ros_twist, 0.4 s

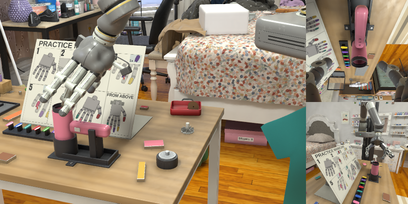R 378 585 189, 38 30 -88, -59 81 2, 108, tips 0 -71 176, 30 125 157, 0 61 178, -30 124 157. Base. Camera -633 968 558, 80 -49 -35, -53 -85 -2

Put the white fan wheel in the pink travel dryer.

twist: {linear: {x: -0.055, y: -0.154, z: -0.028}, angular: {x: 0.10, y: 0.46, z: -0.42}}
gripper: {position: 0.078}
thumb: {thumb_x: 0.000, thumb_y: 0.025, thumb_z: 0.001}
index: {index_x: 0.000, index_y: 0.000, index_z: 0.000}
middle: {middle_x: 0.000, middle_y: -0.037, middle_z: -0.019}
ring: {ring_x: 0.000, ring_y: 0.000, ring_z: 0.000}
cmd_vel: {linear: {x: 0.000, y: 0.000}, angular: {z: 0.000}}
